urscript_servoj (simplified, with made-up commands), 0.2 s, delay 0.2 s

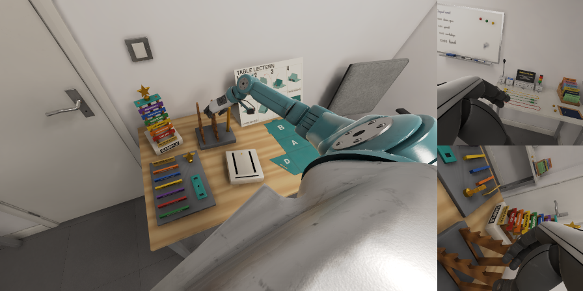R joints 30 50 -20 71 83 -54 -87, 549 -442 968, 44 -21 -87, 43 90 0, 27, tips 15 26 124, 21 68 125, 4 68 125. L joints 26 118 -5 138 -118 89 -22, 381 484 1345, 75 14 -64, 15 -99 -4, 96, tips 15 12 123, 21 -106 124, 4 -106 125. Torso joints 428. Base. Head -42 51. Camera 90 -51 1479, 47 -42 -77, -67 -75 0
right: servoj([0.5263, 0.8783, -0.3508, 1.2413, 1.4466, -0.9391, -1.5183])
right: rq_move(183)
right: set_thumb([0.015, 0.026, 0.124])
right: set_index([0.021, 0.068, 0.125])
right: set_middle([0.004, 0.068, 0.125])
left: servoj([0.4558, 2.0682, -0.0929, 2.4023, -2.0649, 1.5617, -0.3824])
left: rq_move(0)
left: set_thumb([0.015, 0.012, 0.123])
left: set_index([0.021, -0.106, 0.124])
left: set_middle([0.004, -0.106, 0.125])
set_torso([0.428])
set_base([0.000, 0.000, 0.0000])
set_head([-0.7290, 0.8865])

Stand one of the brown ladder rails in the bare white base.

right: servoj([0.5970, 0.7896, -0.3662, 1.0441, 1.4612, -0.9307, -1.6691])
right: rq_move(218)
right: set_thumb([0.016, 0.036, 0.122])
right: set_index([0.021, 0.061, 0.124])
right: set_middle([0.004, 0.062, 0.124])
